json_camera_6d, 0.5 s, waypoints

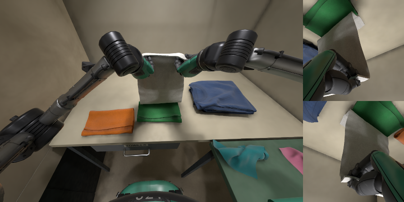R 143 -177 415, -9 -75 65, -26 65 72, 0, tips 14 42 124, 23 51 126, 3 51 125, -13 48 122, -27 48 109. L -50 -168 407, 1 -76 65, -24 -64 -73, 0, tips 15 -40 125, 22 -51 126, 2 -48 125, -12 -44 120, -28 -49 109. Base. Head -3 41. Camera 1343, 0 -70 -72
{"right": {"position": [0.143, -0.177, 0.415], "rotation": [0.962, 0.106, 0.252, -0.259, 0.649, 0.715], "gripper": 0.000, "thumb": [0.014, 0.042, 0.124], "index": [0.023, 0.051, 0.126], "middle": [0.003, 0.051, 0.125], "ring": [-0.013, 0.048, 0.122], "little": [-0.027, 0.048, 0.109]}, "left": {"position": [-0.050, -0.168, 0.407], "rotation": [-0.970, 0.150, 0.192, -0.243, -0.637, -0.731], "gripper": 0.000, "thumb": [0.015, -0.040, 0.125], "index": [0.022, -0.051, 0.126], "middle": [0.002, -0.048, 0.125], "ring": [-0.012, -0.044, 0.120], "little": [-0.028, -0.049, 0.109]}, "base": [0.000, 0.000, 0.000], "head": [-0.052, 0.720]}

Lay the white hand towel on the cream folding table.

{"right": {"position": [0.143, -0.167, 0.414], "rotation": [0.956, 0.143, 0.258, -0.284, 0.679, 0.677], "gripper": 0.000, "thumb": [0.019, 0.074, 0.107], "index": [0.018, 0.030, 0.116], "middle": [0.005, 0.041, 0.120], "ring": [-0.013, 0.048, 0.122], "little": [-0.028, 0.048, 0.110]}, "left": {"position": [-0.049, -0.158, 0.406], "rotation": [-0.958, 0.196, 0.208, -0.285, -0.665, -0.690], "gripper": 0.000, "thumb": [0.019, -0.075, 0.107], "index": [0.018, -0.030, 0.116], "middle": [0.005, -0.039, 0.120], "ring": [-0.012, -0.043, 0.120], "little": [-0.028, -0.049, 0.110]}, "base": [0.000, 0.000, 0.000], "head": [-0.052, 0.719]}
